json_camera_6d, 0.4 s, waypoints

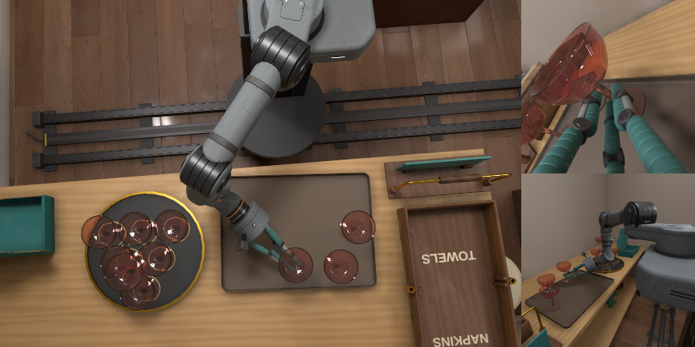R 89 242 1304, 71 67 22, -66 74 -13, 17. Base. Camera 2253, 1 -17 -99
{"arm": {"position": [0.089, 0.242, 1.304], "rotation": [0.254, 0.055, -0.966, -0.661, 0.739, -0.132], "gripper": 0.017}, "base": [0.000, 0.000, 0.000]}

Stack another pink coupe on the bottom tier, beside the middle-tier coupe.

{"arm": {"position": [-0.024, 0.195, 1.225], "rotation": [0.218, 0.074, -0.973, -0.748, 0.653, -0.118], "gripper": 0.000}, "base": [0.000, 0.000, 0.000]}
